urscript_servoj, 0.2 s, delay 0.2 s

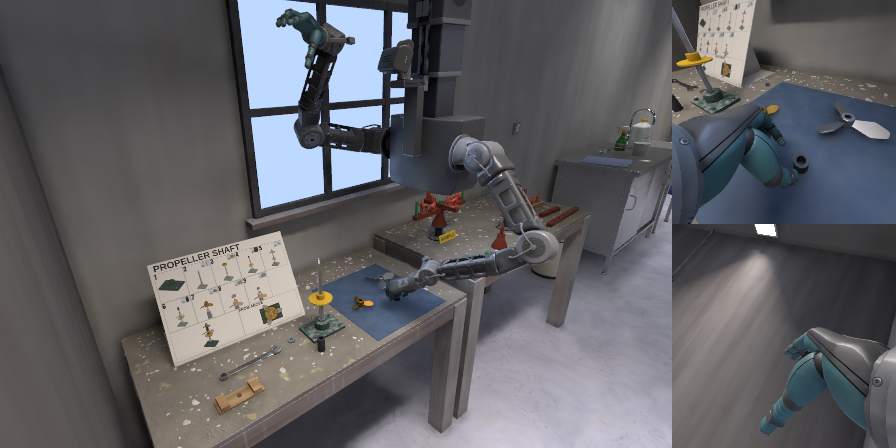R joints 97 11 -34 92 35 -76 37, 566 4 936, 70 42 -58, 56 18 81, 96, tips 15 -12 123, 21 106 124, 4 106 125, -13 107 122. L joints 8 50 -75 112 25 -19 38, 199 39 38, -31 -38 -87, -77 64 -1, 26, tips 15 -18 124, 15 -75 125, 6 -44 74, -10 -40 66. Torso joints 487. Base. Camera 1126 895 851, -55 -74 -37, -79 61 -3
servoj([1.6951, 0.2001, -0.5856, 1.6008, 0.6072, -1.3242, 0.6479]) # right
rq_move(0) # right
set_thumb([0.015, -0.012, 0.123]) # right
set_index([0.021, 0.106, 0.124]) # right
set_middle([0.004, 0.106, 0.125]) # right
set_ring([-0.013, 0.107, 0.122]) # right
servoj([0.1359, 0.8769, -1.3148, 1.9565, 0.4290, -0.3401, 0.6675]) # left
rq_move(185) # left
set_thumb([0.015, -0.018, 0.124]) # left
set_index([0.015, -0.075, 0.125]) # left
set_middle([0.006, -0.044, 0.074]) # left
set_ring([-0.010, -0.040, 0.066]) # left
set_torso([0.487])
set_base([0.000, 0.000, 0.0000])

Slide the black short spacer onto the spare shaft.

servoj([0.0647, 0.8194, -1.2905, 1.9038, 0.3548, -0.3280, 0.6740]) # left
rq_move(190) # left
set_thumb([0.015, -0.019, 0.124]) # left
set_middle([0.005, -0.044, 0.074]) # left
